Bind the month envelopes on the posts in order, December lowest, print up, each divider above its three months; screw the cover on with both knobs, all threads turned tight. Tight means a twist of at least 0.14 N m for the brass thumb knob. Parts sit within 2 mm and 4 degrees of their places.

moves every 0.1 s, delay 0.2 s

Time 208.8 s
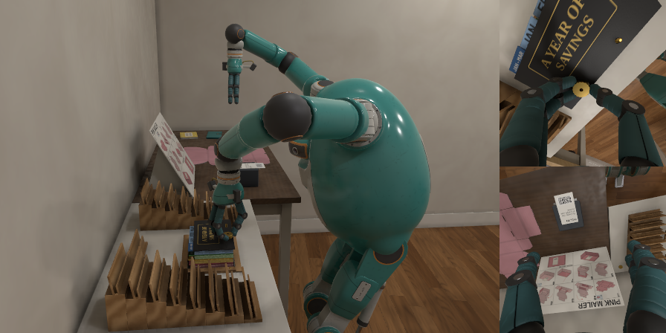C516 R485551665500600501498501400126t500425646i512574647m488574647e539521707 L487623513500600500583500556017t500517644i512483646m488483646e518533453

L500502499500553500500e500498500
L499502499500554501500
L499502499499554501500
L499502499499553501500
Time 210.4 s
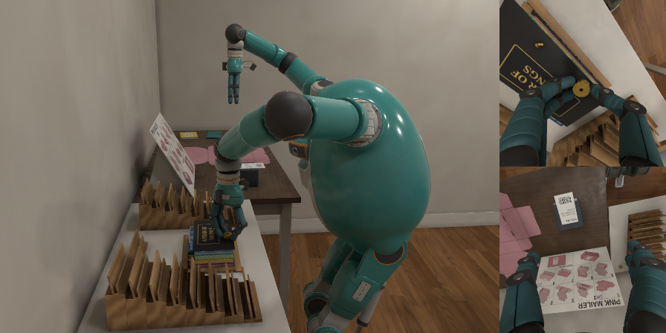C516 R485551665500600501498501400126t500425646i512574647m488574647e539521707 L487624512500600500583500444021t500520644i512481646m488481646e519533453

L500499501501448500500t500502500i500498500m500498500
L500500501500448499500t500502501m500498501
L500500501500448499500t500502501i500498501e499499500
L500500501500448500500t500502501m500498501
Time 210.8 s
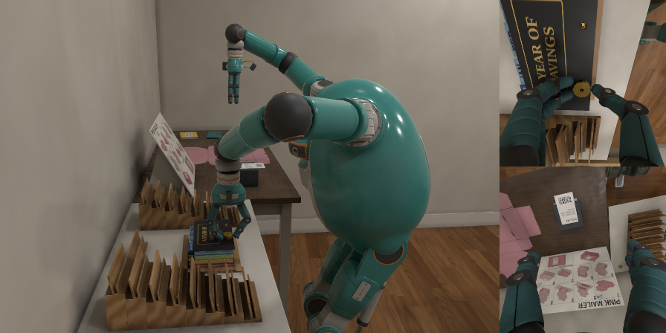C516 R485551665500600501498501400126t500425646i512574647m488574647e539521707 L487624513500600501598500519026t500522644i512478646m488478646e519533453

L499500501500447500500
L499501501501447499500t500501500e499499501
L499500500501448499500t500501500
L499500500500448500500
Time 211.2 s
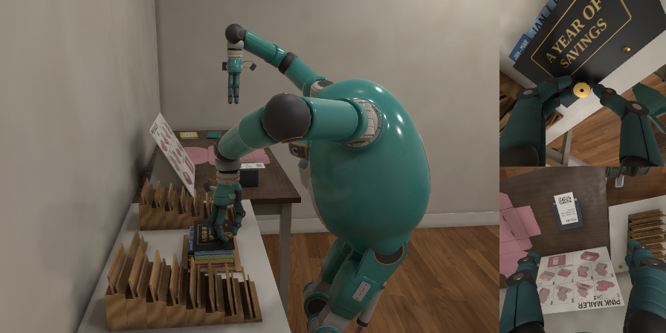C516 R485551665500600501498501400126t500425646i512574647m488574647e539521707 L487624513500600500556500583030t500524645i512476647m488476647e518534453

L500501500500448500500
L499500500501448500500
L499500499501448499500e501500499
L499500499500448499500
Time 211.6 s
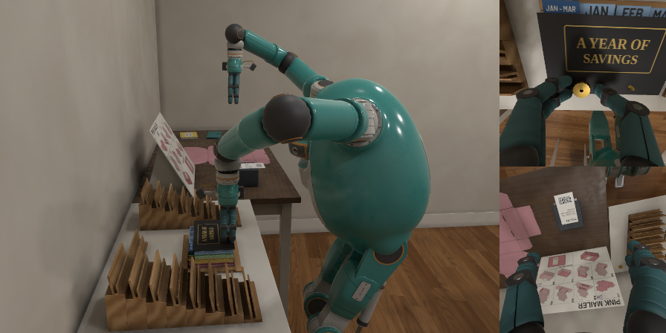C516 R485551665500600501498501400126t500425646i512574647m488574647e539521707 L486624513500600500481500598031t500525645i512476647m488476647e518534453

L499500500500448499500
L500500500500447500500e500500500
L500500499500447500500
L500500499501448500500
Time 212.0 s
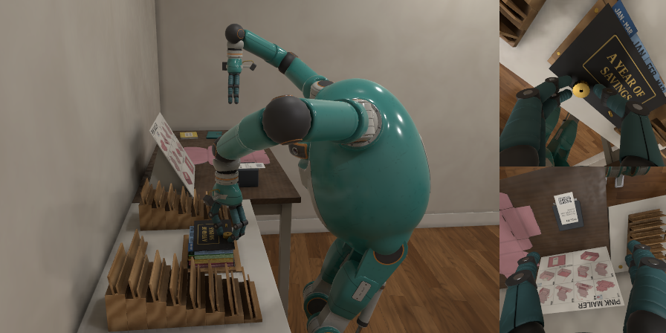C516 R485551665500600501498501400126t500425646i512574647m488574647e539521707 L486624513500600500417500556031t500525645i512476647m488476647e518535453

L500501499501448499500e501500499
L500500499501448499500
L500500499500448499500
L501500499500448499500
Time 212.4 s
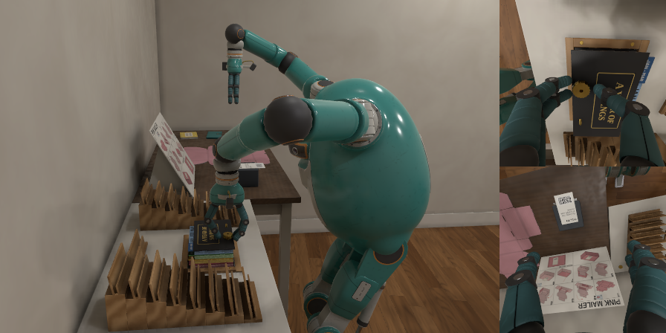C516 R485551665500600501498501400126t500425646i512574647m488574647e539521707 L486624512500600501402500481031t500525645i512476647m488476647e519535452

L501500499500448500500e501499499
L500500499500448500500
L500500500501448499500
L501500500501447499500
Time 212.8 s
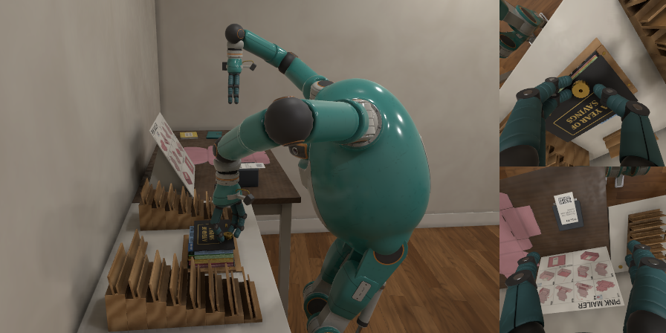C516 R485551665500600501498501400126t500425646i512574647m488574647e539521707 L486624512500600500444500417031t500525645i512476647m488476647e519535452

L501500500500451500500e500498500
L501500500500470500500
L500500500500489500500
hold
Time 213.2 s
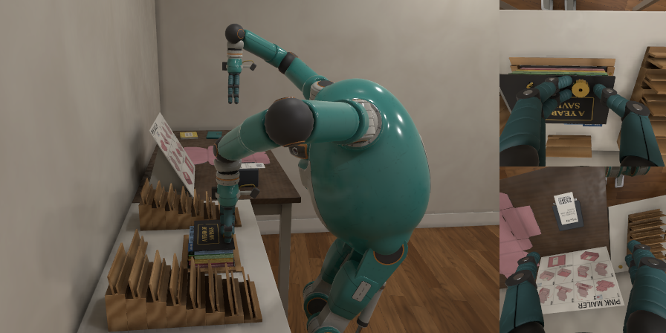C516 R485551665500600501498501400126t500425646i512574647m488574647e539521707 L486624512500600500513500401031t500525645i512476647m488476647e519536452

hold
L500500501500502500500t500496500i500505500m500504500
L500500501500505499500t500495500m500505500
L500500501500509499500i500505500m500505500
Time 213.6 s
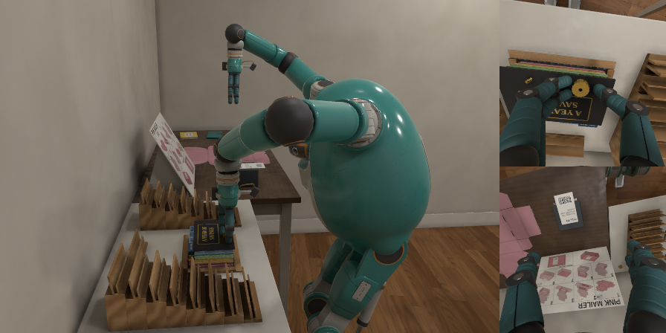C516 R485551665500600501498501400126t500425646i512574647m488574647e539521707 L486624512500600500517500402031t500525645i512476647m488476647e519535452

L500500500500515500500i500501500m500502500
L500500500500526501500t500496499i500504499m500503499
L499500500500536501500t500492497i500507498m500507498
L499500500500543500500t500487495i500511496m500510496
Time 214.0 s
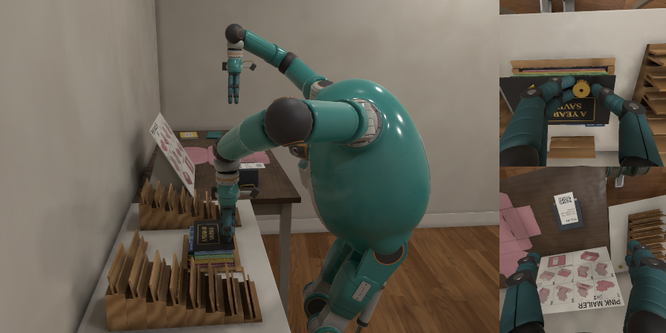C516 R485551665500600501498501400126t500425646i512574647m488574647e539521707 L486624512500600500499500400022t500520645i512481647m488481647e519535452

L499500500500548500500m500509497e498497503
L499500500500551501500i500510497m500509497
L500499500500552501500
L500500501499552500500
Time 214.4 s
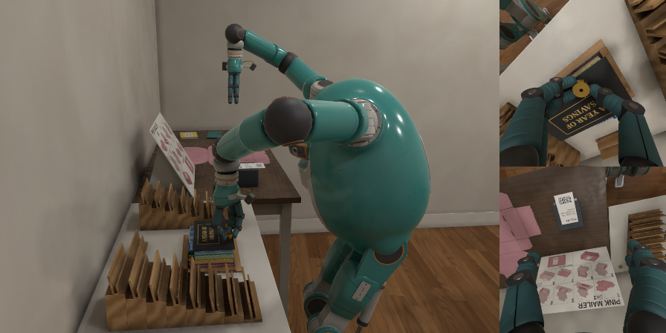C516 R485551665500600501498501400126t500425646i512574647m488574647e539521707 L486624512500600501437501422017t500518644i512483646m488483646e519535452

L500500501499551500500
L500499501500551501500e500497500
L500500500500552501500
L500500500500552501500
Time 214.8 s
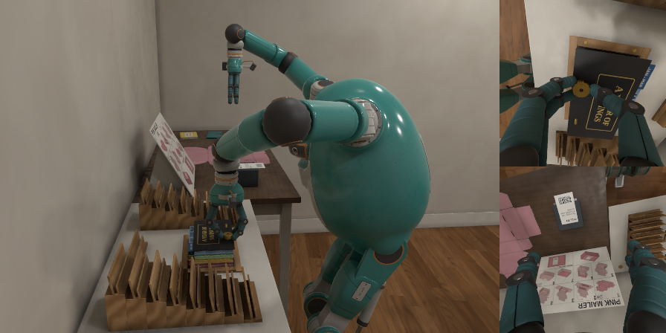C516 R485551665500600501498501400126t500425646i512574647m488574647e539521707 L486624513501600500401501488017t500518645i512483646m488483646e518536452

L500499501500551501500e499497502
L500500501500551501500
L500500501499552500500
L500499500499552500500
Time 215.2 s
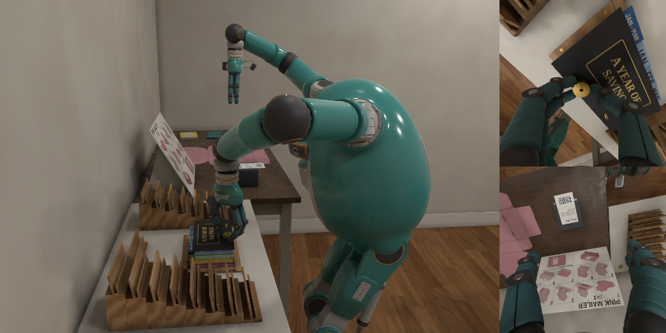C516 R485551665500600501498501400126t500425646i512574647m488574647e539521707 L486624513500600500421500561017t500518645i512483646m488483646e518534453

L500500500500551501500
L501500500501551501500e501496501
L501499500500551501500
L500500500500551500500
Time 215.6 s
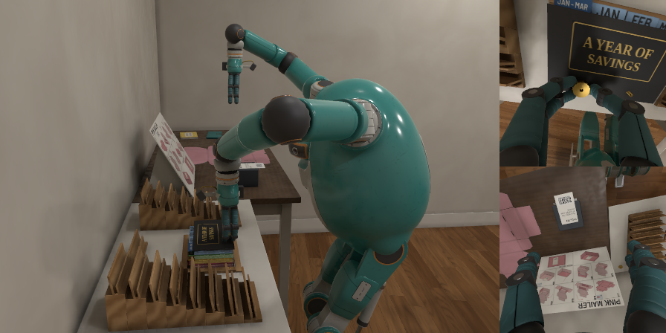C516 R485551665500600501498501400126t500425646i512574647m488574647e539521707 L486624513500600500486500599017t500518645i512483646m488483646e518535453

L500500500500552500500
L500499500500552501500
L501499500500551501500e500497501
L501500500500551500500
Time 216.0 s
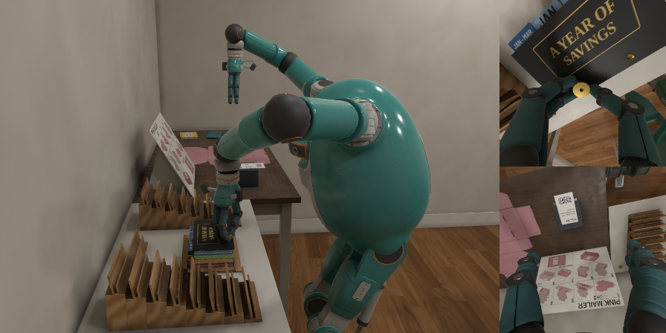C516 R485551665500600501498501400126t500425646i512574647m488574647e539521707 L487624513500600500559500580017t500518645i512483646m488483646e518534453

L500500500500552500500
L500499499500552500500
L500499499500551501500e500497502
L500500499500551501500
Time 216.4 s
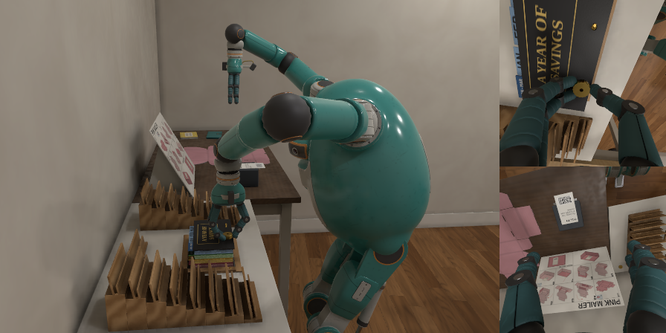C516 R485551665500600501498501400126t500425646i512574647m488574647e539521707 L487624513500600501599500516017t500518645i512483646m488483646e518533453

L500499499499552501500
L500500499499552500500
L500500499500548500500
L500499500500530500500
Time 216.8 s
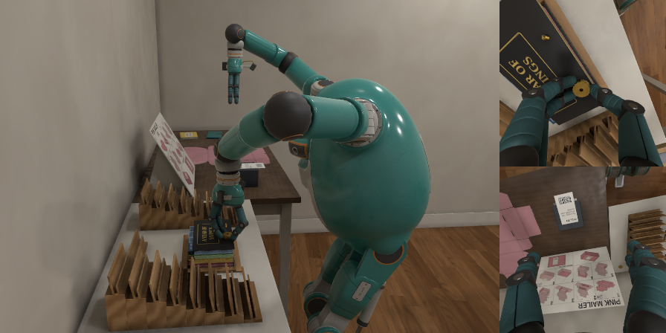C516 R485551665500600501498501400126t500425646i512574647m488574647e539521707 L487624512500600500582500442017t500518645i512483647m488483646e518533453

hold
hold
hold
hold
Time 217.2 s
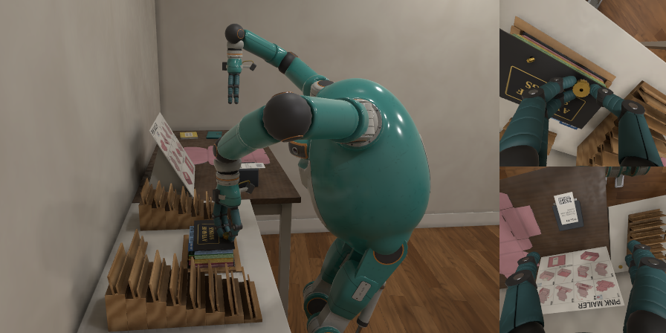C516 R485551665500600501498501400126t500425646i512574647m488574647e539521707 L487624512500600500556500417017t500518645i512483647m488483646e519533453

hold
L501499500
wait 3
L500498500500498500500t500495498i500505498m500504499
L500497500500493500500t500501500i500501500m500501500e500495501
L500497500500480500500t500501500i500498500m500499500
L500498501500466500500t500502500i500497500m500497500
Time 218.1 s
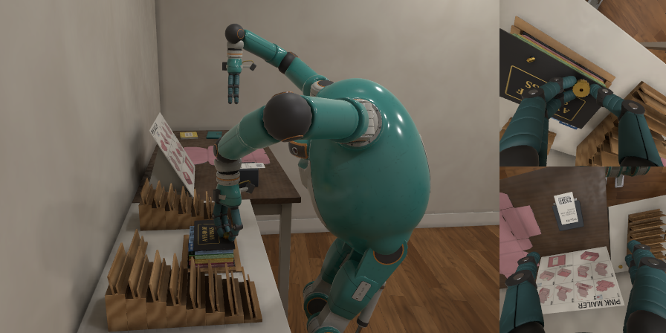C516 R485551665500600501498501400126t500425646i512574647m488574647e539521707 L487624512500600500557500418018t500518645i512483647m488483646e519533453

L501500501500456500500t500503500i500496500m500496500
L501501501500451499500i500496500m500496500
L500500501501449499500t500502500i500496500m500497500e500499500
L500500501501448500500t500502500m500498500
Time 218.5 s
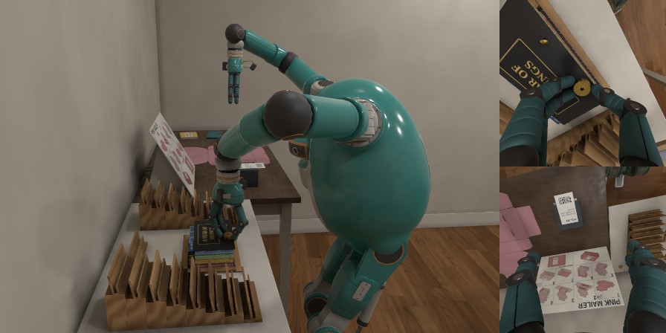C516 R485551665500600501498501400126t500425646i512574647m488574647e539521707 L487623513500600500588500452024t500521645i512480647m488480646e519533453

L500500501500447500500t500502500m500498500
L500500500500447499500
L499500500500448499500e498499502
L499500501500448500500
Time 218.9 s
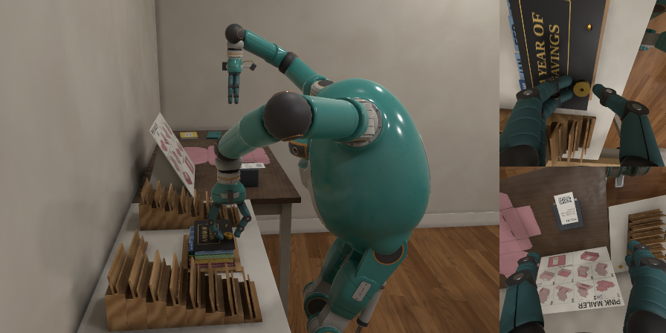C516 R485551665500600501498501400126t500425646i512574647m488574647e539521707 L487623513500600500596500528030t500524645i512476647m488477647e518533453

L499500501500448500500
L500500500501448500500
L499500500501448500500e501499499
L499500500500448499500
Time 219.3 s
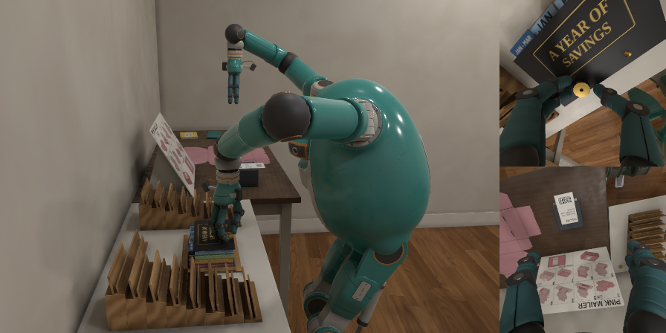C516 R485551665500600501498501400126t500425646i512574647m488574647e539521707 L487623513500600500548500587031t500525645i512476647m488476647e518534453

L499500500500447499500
L499500500500447500500
L499500499500448500500e500499500
L500500499500448499500
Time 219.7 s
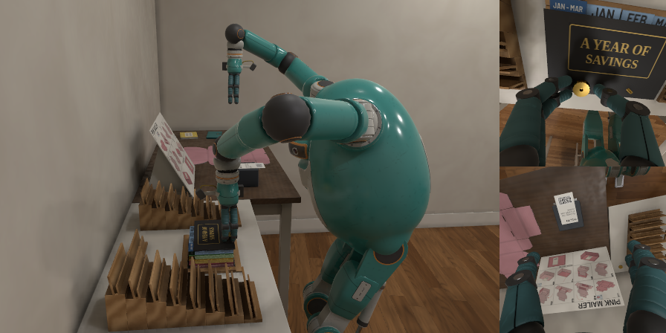C516 R485551665500600501498501400126t500425646i512574647m488574647e539521707 L486623513500600500472500596031t500525645i512476647m488476647e518534453

L499500499500448499500
L499500499500448500500
L500500499500448500500e500499501
L500499500501448500500
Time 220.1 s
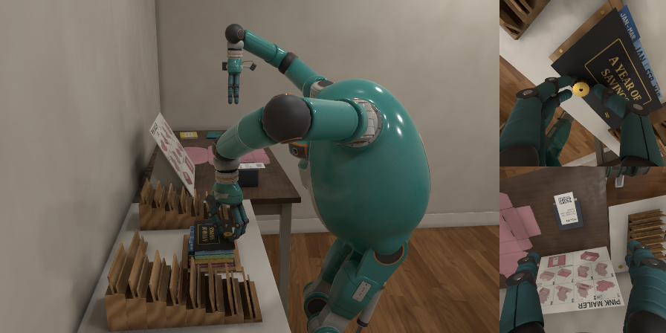C516 R485551665500600501498501400126t500425646i512574647m488574647e539521707 L486623513500600500412500548031t500525645i512476647m488476647e518534453

L500499500501448500500
L501501499500447499500
L500500499500447499500e500499500
L501500499500448499500
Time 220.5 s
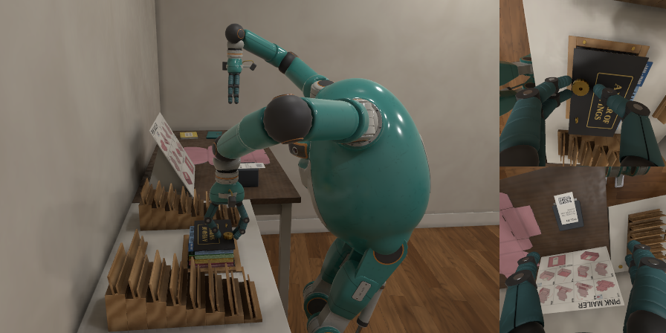C516 R485551665500600501498501400126t500425646i512574647m488574647e539521707 L486623513500600500404500472031t500525645i512476647m488476647e519535452

L501500499500448500500
L501500500500448500500
L501500500501448500500e502499498
L501500500501451500500
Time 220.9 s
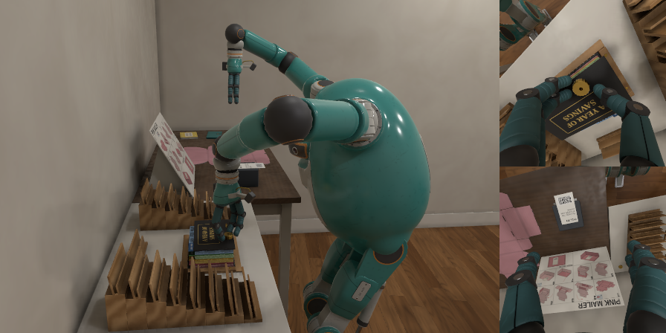C516 R485551665500600501498501400126t500425646i512574647m488574647e539521707 L486623512500600500452500412031t500525645i512476647m488476647e519535452

L500500500500469499500
hold
hold
hold
